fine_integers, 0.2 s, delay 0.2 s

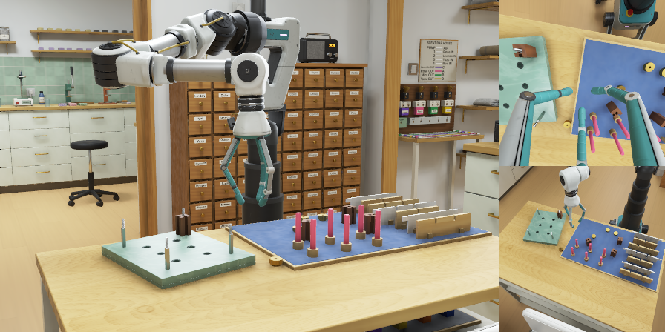R 454 -378 867, 2 3 -100, 52 85 3, 44, tips 0 -28 199, 25 14 200, -25 14 200. Base. Camera 1464 -1133 1145, -80 58 -16, 59 81 0
45428,-37839,86675,8426,30165,455,4426,0,-2822,19925,2507,1387,19974,-2491,1430,19971,0,0,0

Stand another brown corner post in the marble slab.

51550,-28958,85146,13354,28431,-27,4414,0,-2747,19926,2541,1436,19926,-2515,1408,19951,7,15,2
